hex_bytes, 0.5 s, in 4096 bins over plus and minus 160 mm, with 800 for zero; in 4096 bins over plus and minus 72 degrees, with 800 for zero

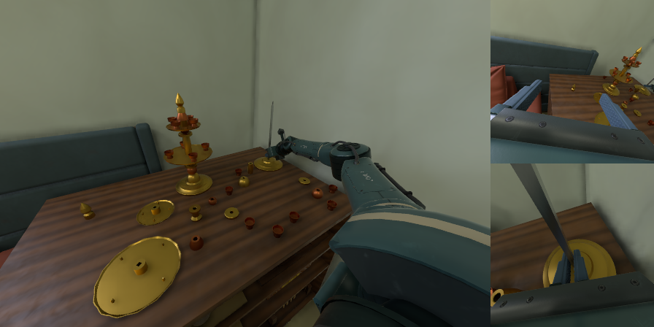R 126 383 801, -36 58 73, 89 0 45, 8. L -519 103 53, -22 29 93, 97 0 23, 110. Base. Head -39 29. Camera 440, 0 48 88, 100 0 0

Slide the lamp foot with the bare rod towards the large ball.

6B274263F800800800FF8800800800800800800000800800800800800
